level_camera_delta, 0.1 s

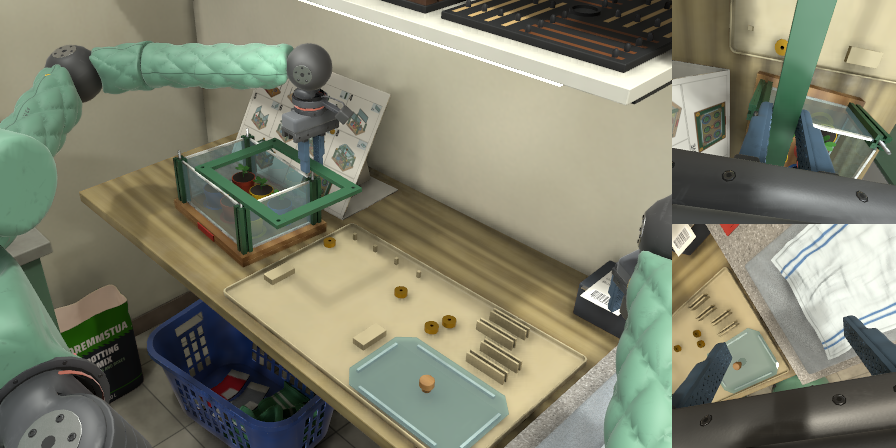R 379 612 674, 15 94 31, 39 23 -89, 110. L -52 726 1332, 0 100 0, -76 0 -65, 23. Base. Camera 920, 0 55 84, 100 0 0

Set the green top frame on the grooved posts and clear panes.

R500500500 L474503547500502500477
